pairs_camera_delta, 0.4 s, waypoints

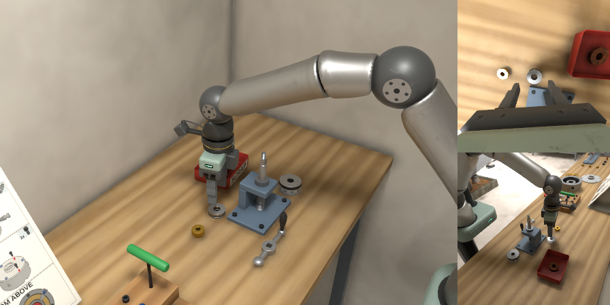R -27 87 1079, -2 83 56, 30 -53 79, 59. Camera 747, 2 -83 -56

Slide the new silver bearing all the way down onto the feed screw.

position x=-1 y=+44 z=+33
